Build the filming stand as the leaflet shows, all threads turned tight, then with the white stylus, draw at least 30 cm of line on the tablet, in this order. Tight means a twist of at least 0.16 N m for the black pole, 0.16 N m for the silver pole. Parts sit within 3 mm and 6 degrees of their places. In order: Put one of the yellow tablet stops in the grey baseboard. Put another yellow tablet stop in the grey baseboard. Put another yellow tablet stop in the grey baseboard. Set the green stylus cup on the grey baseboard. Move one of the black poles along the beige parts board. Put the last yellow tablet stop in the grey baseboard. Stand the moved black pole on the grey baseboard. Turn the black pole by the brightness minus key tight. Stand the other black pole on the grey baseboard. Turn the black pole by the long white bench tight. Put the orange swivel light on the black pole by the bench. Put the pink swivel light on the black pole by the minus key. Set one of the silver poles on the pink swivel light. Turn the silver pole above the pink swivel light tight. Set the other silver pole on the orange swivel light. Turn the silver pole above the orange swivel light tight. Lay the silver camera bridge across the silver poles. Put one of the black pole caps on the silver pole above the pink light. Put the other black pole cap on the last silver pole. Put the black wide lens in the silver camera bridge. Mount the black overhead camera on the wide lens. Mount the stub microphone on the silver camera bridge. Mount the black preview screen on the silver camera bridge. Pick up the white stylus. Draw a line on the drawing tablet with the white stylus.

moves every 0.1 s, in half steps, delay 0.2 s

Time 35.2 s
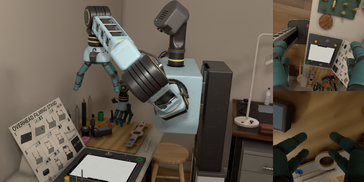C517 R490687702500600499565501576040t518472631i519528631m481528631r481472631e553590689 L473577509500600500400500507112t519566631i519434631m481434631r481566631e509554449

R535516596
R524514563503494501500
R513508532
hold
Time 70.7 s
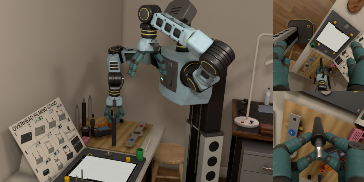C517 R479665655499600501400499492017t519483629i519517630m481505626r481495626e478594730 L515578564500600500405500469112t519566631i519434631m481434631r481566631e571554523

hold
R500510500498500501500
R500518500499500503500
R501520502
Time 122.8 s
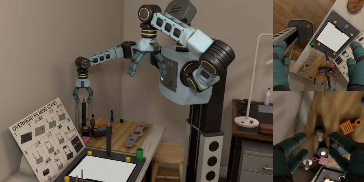C517 R430660713500600499600500508043t518470631i519530631m481529631r481471631e496590750 L515578564500600500405500469112t519566631i519434631m481434631r481566631e571554522

R504540502
R504522502
hold
hold
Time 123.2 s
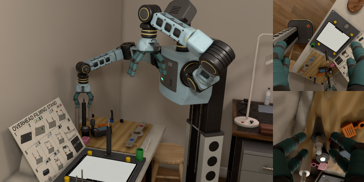C517 R430668714500600500600500509043t518470631i519530631m481529631r481471631e495591749 L515578564500600500405500469112t519566631i519434631m481434631r481566631e571554522

hold
hold
R502500499t500506500i500494500m500495500r500506500
R502502499t500512500i500488500m500489500r500512500
Rt500512500i500488500m500488500r500512500
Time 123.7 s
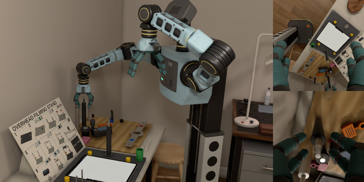C517 R430668714500600500600500509043t518470631i519530631m481529631r481471631e495591749 L515578564500600500405500469112t519566631i519434631m481434631r481566631e571554522

Rt500512500i500488500m500489500r500512500
Rt500503499i500494498m500495499r500506498
Rt500513494i500478490m500481491r500520491
Rt500523488i500464478m500468481r500532480
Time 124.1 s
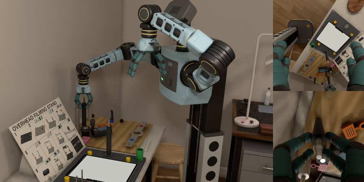C517 R430669714500600500600500509021t518482632i519519632m481517631r481484631e495591749 L515578564500600500405500469112t519566631i519434631m481434631r481566631e571554522

R502494499t500528485i500459473m500465476r500534476
R502472499m500474481r500525481
R505444497500494500500t500528485i500459472m500473481r500527481
R516414480500472500500
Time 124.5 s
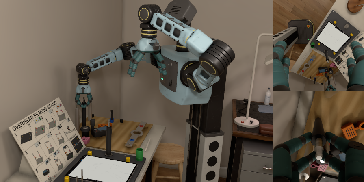C517 R430668714500600500600500509017t518484630i519517631m481505626r481496626e495592749 L515578564500600500405500469112t519566631i519434631m481434631r481566631e571554522

R530396462500444500500
R546400430500412500500
R557416407500388500500
R560440386501374497500e474484481 Le498500501
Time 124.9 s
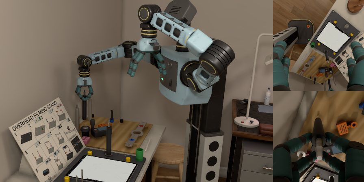C517 R433654710500600500596500529017t518484630i519517631m481506626r481496626e497589751 L515578564500600500405500469112t519566631i519434631m481434631r481566631e571554522

R560458374501368497500
R553474367501366497500
R548484363499366498500
R539494361499366498500
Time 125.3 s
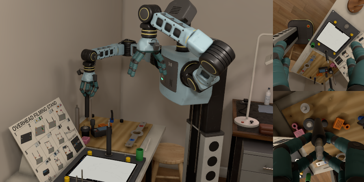C517 R442644691500600501551499586017t518484630i519517631m481506626r481496626e494587749 L515578564500600500405500469112t519566631i519434631m481434631r481566631e571554523

R533500358499366498500e429492410
R523506357499366498500
R515510355497366499500
R507514355497366499500
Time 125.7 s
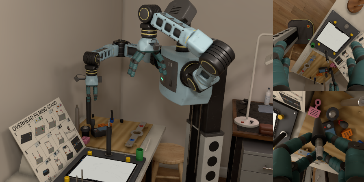C517 R448643666500600501473499596017t518484630i519517631m481506626r481496626e483586737 L515578564500600500405500469112t519566631i519434631m481434631r481566631e571554523

R500516355497366499500
R490518357497372499500
R483520366497384499500
R481518389498412501500
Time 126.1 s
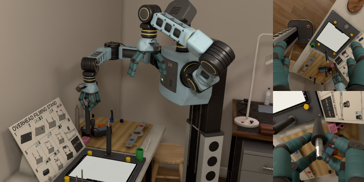C517 R449645645500600501417500556017t518484630i519517631m481506626r481496626e472586717 L515578564500600500405500469112t519566631i519434631m481434631r481566631e571554523

R483514418498444501500
R489508453497472502500
hold
hold
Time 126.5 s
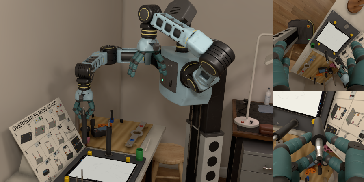C517 R445649623501600502400501500017t518484630i519517631m481506626r481496626e468588697 L515578564500600500405500469112t519566631i519434631m481434631r481566631e571554523

hold
hold
hold
hold
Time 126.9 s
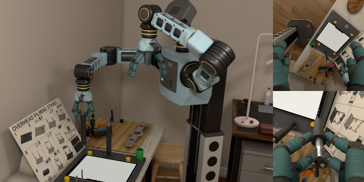C517 R444649622500600500400500497017t518484630i519517631m481506626r481496626e468589694 L515578564500600500405500469112t519566631i519434631m481434631r481566631e571554523

R502498503
R500498504
hold
hold
hold
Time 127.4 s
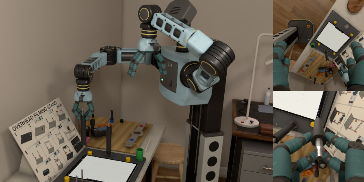C517 R444649622500600500400500497017t518484630i519517631m481506626r481496626e468589694 L515578564500600500405500469112t519566631i519434631m481434631r481566631e571554523

hold
B501506500
B503515500
B506527500
B508537500
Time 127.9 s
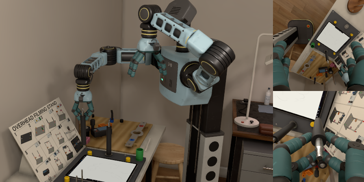C517 R444649621500600500400500497017t518484630i519517631m481506626r481496626e468589694 L515577564500600500405500469112t519566631i519434631m481434631r481566631e571554522

B510545500
B512551500
B513556500
B513559500
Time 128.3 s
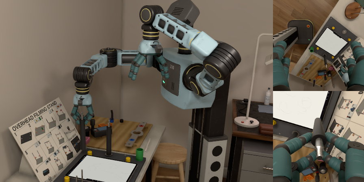C517 R445649609500600500400500497017t518484630i519517631m481506626r481496626e469589678 L516577552500600500405500469112t519566631i519434631m481434631r481566631e573554507

B512559500
B512557500
B512553500
R502498506500500500500 B511547500
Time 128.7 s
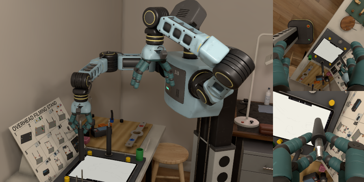C517 R448649581500600500400500497017t518484630i519517631m481506626r481496626e472589654 L519578523500600500405500469112t519566631i519434631m481434631r481566631e575554482

R500500507 B508539500
B506530500
B504519500
B502508500
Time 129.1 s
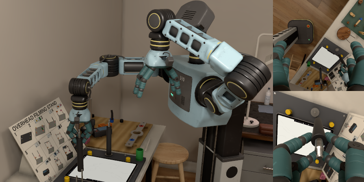C517 R450649561500600501400500497017t518484630i519517631m481506626r481496626e474589633 L521578503500600501405500469112t519566631i519434631m481434631r481566631e577554461

hold
hold
hold
hold
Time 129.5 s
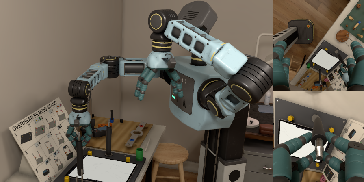C517 R450649555500600501400500497017t518484630i519517631m481506626r481496626e474589628 L522578497500600500405500469112t519566631i519434631m481434631r481566631e577553456

hold
hold
hold
hold
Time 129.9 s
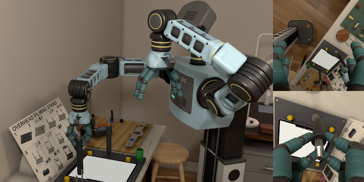C517 R450649555500600500400500498017t518484630i519517631m481506626r481496626e474589627 L521578497500600500405500469112t519566631i519434631m481434631r481566631e578554456

hold
hold
hold
R503504501500482500500
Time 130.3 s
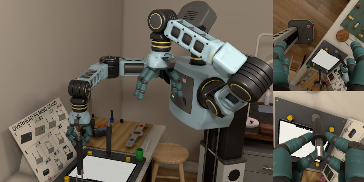C517 R450649555500600500400500497017t518484630i519517631m481506626r481496626e474589627 L521578497500600500405500469112t519566631i519434631m481434631r481566631e578554456

R501508502498462501500
R500514500498434501500
R500518500498414501500
R502520499498402501500
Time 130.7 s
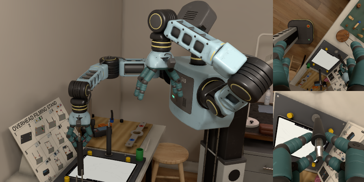C517 R450650555500600500401500484017t518484630i519517631m481506626r481496626e474589627 L521578497500600500405500469112t519566631i519434631m481434631r481566631e578554456

R502520499498402501500
R502516499498418501500
R500512500498438501500
R500506500498464501500
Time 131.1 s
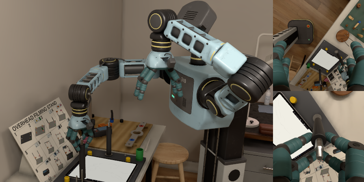C517 R450654554499600499426499433017t518484630i519517631m481506626r481496626e474591627 L521578497500600500405500469112t519566631i519434631m481434631r481566631e578554456

hold
hold
hold
Rt500527486i499458471
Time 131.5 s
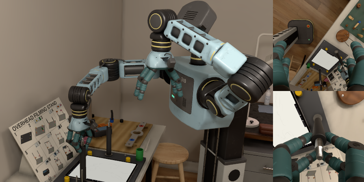C517 R450655554499600498442498419017t518484630i519517631m481506626r481496626e474592627 L521578497500600500405500469112t519566631i519434631m481434631r481566631e578554456

R502500503
R502514503
R503530505499500498500
R502536503
R502532503
R501524502
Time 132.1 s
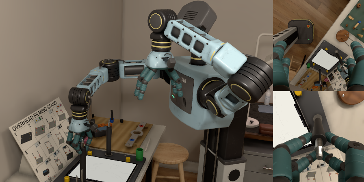C517 R450658554500600498442498419017t518484630i519517631m481506626r481496626e475593627 L522578497500600500405500469112t519566631i519434631m481434631r481566631e578554456

R504522502
R504520502
R502518503498502501500
R503512505498518501500
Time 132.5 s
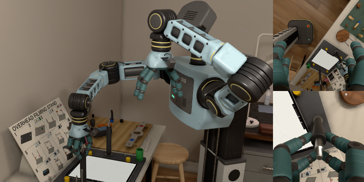C517 R450663554500600498442499419017t518484630i519517631m481506626r481496626e475595627 L521578497500600500405500469112t519566631i519434631m481434631r481566631e578554456

R505504508500542500500
R512504511500578500500
R516504511500610500500
R521504510500630500500
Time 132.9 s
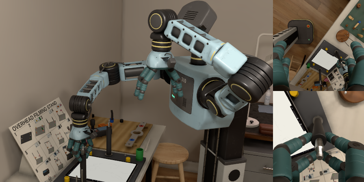C517 R450665554499600497434498425017t518484630i519517631m481506626r481496626e475596627 L522578497500600500405500469112t519566631i519434631m481434631r481566631e578554456

R523504507502636499500
R524504504502638499500
R523504499502638499500
R523504495500640500500
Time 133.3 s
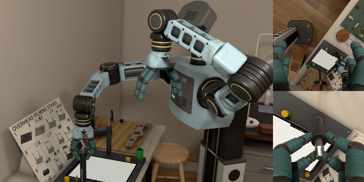C517 R453665556498600498403498476017t518484630i519517631m481506626r481496626e475597629 L522578497500600500405500469112t519566631i519434631m481434631r481566631e578554456

R521504492500640500500e500504486
R517504486500638500500
R515504483499638498500
R510504482499638498500
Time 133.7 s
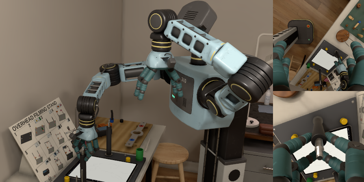C517 R456665555498600500417498555017t518484630i519517631m481506626r481496626e475598628 L522578497500600500405500469112t519566631i519434631m481434631r481566631e578554456

R506504480501640497500
R502504480501640497500
R497504481501638497500
R494504483500638500500
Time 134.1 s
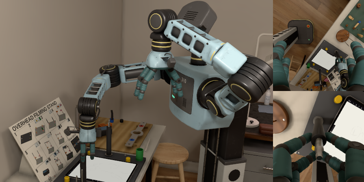C517 R458665551499600501495499600017t518484630i519517630m481506626r481496626e475599625 L522578497500600500405500469112t519566631i519434631m481434631r481566631e578554456

R489504486500638500500
R485504488500640500500
R483504492499640498500
R481504496499638498500
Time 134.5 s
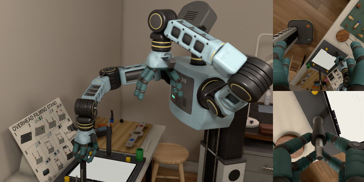C517 R457665548500600502563498578017t518484630i519517630m481506626r481496626e476601620 L522578497500600500405500469112t519566631i519434631m481434631r481566631e578554456

R481504500500638500500
R482504505500638500500
R482504509500640500500t501527486i499458470
R483504514498640501500i499458470
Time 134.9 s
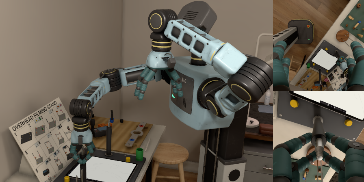C517 R454665547502600501600498506017t518484630i519517630m481506626r481496626e476602618 L522578497500600500405500469112t519566631i519434631m481434631r481566631e578554456

R486504519498640501500i499458470
R490504521500638500500i499458470
R494504520500632500500i499458470
R498504515500592500500i499458470
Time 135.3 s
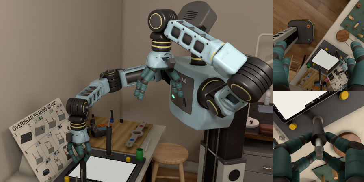C517 R450665548502600499564498423017t519484630i519517630m481506626r481496626e477604620 L522578497500600500405500469112t519566631i519434631m481434631r481566631e578554456

R499504510500548500500i499458470
Ri499458471
hold
R501504502498502501500
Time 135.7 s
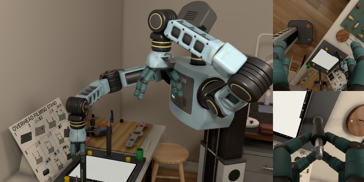C517 R449665551501600498510498400017t519484630i519517630m481506626r481496626e477605623 L522578497500600500405500469112t519566631i519434631m481434631r481566631e578554456

hold
hold
R501506502503494501500t500521490i499466480m500479486r500521486
R502504499504484502500t500507497i500487495m500492496r500508496
